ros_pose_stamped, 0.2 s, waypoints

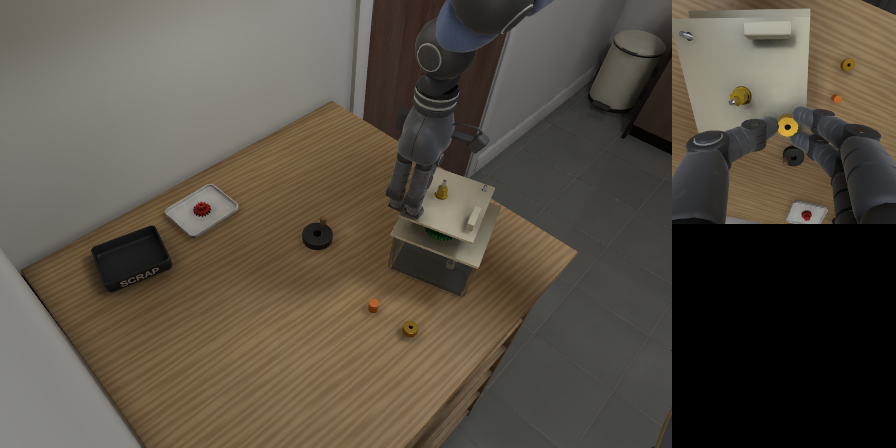R 644 -119 174, 0 0 -100, -15 99 0, 14, tips 0 -18 176, 15 19 178, -15 18 178. Base. Camera 386 428 754, 41 -53 -74, -77 -63 3
pose: {position: {x: 0.6443, y: -0.1186, z: 0.1745}, orientation: {x: 0.076, y: -0.997, z: -0.002, w: 0.000}}
gripper: {position: 0.0136}
thumb: {thumb_x: 0.0000, thumb_y: -0.0176, thumb_z: 0.1759}
index: {index_x: 0.0152, index_y: 0.0187, index_z: 0.1780}
middle: {middle_x: -0.0152, middle_y: 0.0183, middle_z: 0.1778}
base: {forward: 0.0000, left: 0.0000, turn_left: 0.000}

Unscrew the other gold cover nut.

pose: {position: {x: 0.6447, y: -0.1184, z: 0.1745}, orientation: {x: 0.281, y: -0.960, z: -0.002, w: -0.003}}
gripper: {position: 0.0000}
thumb: {thumb_x: 0.0000, thumb_y: -0.0062, thumb_z: 0.1714}
index: {index_x: 0.0152, index_y: 0.0077, index_z: 0.1742}
middle: {middle_x: -0.0152, middle_y: 0.0084, middle_z: 0.1746}
